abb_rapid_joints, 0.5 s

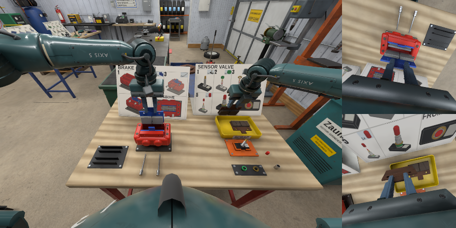R joints 103 52 -108 91 -95 68 -139, 566 -299 1055, 31 -1 -95, -1 -100 1, 26. L joints 109 25 -105 92 -72 83 63, 474 83 1105, -1 0 -100, 1 100 0, 25. Torso joints 479. Base. Camera 113 0 1412, 73 0 -68, 1 -100 0
T_ROB_R: MoveAbsJ [102.7,51.8,-108.2,91.1,-94.7,68.3,-138.9], vmax, fine, tool0;
T_ROB_R: g_MoveTo 25.7;
T_ROB_L: MoveAbsJ [109.3,24.8,-105.3,91.8,-72.3,83.2,63.1], vmax, fine, tool0;
T_ROB_L: g_MoveTo 25.4;
Set_torso [478.5];
Set_base [0.0,0.0,0.0];

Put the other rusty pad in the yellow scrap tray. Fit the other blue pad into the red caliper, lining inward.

T_ROB_R: MoveAbsJ [102.0,54.1,-108.3,90.6,-96.0,66.8,-141.2], vmax, fine, tool0;
T_ROB_R: g_MoveTo 20.4;
T_ROB_L: MoveAbsJ [109.4,24.9,-105.3,92.2,-72.5,83.0,63.7], vmax, fine, tool0;
T_ROB_L: g_MoveTo 0.1;
Set_base [-0.2,0.0,0.0];
